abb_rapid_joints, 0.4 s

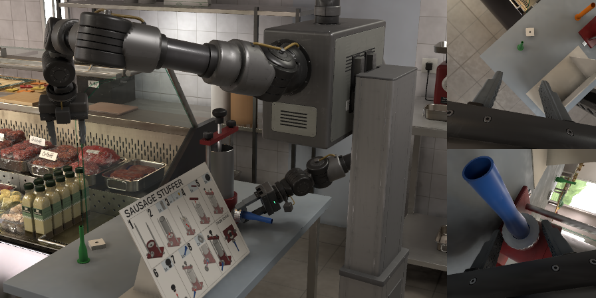R joints -16 28 -27 101 -17 -6 75, 373 -135 55, 63 65 -43, -5 59 80, 63. L joints 121 61 -122 99 -62 18 -98, 549 416 412, 24 -28 -93, -76 -65 0, 60. Torso joints 934. Base. Camera -587 1459 842, 52 -80 -29, -84 -54 0
T_ROB_R: MoveAbsJ [-16.0,27.9,-27.0,101.5,-16.5,-6.0,75.2], vmax, fine, tool0;
T_ROB_R: g_MoveTo 63.4;
T_ROB_L: MoveAbsJ [121.1,61.1,-121.5,99.1,-61.8,18.2,-98.3], vmax, fine, tool0;
T_ROB_L: g_MoveTo 59.6;
Set_torso [933.9];
Set_base [0.0,0.0,0.0];

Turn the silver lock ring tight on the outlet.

T_ROB_R: MoveAbsJ [-17.8,21.0,-32.0,112.0,2.5,-38.7,41.6], vmax, fine, tool0;
T_ROB_R: g_MoveTo 68.6;
T_ROB_L: MoveAbsJ [121.0,61.1,-121.6,99.0,-61.7,18.2,-98.5], vmax, fine, tool0;
Set_base [-0.1,0.0,0.0];
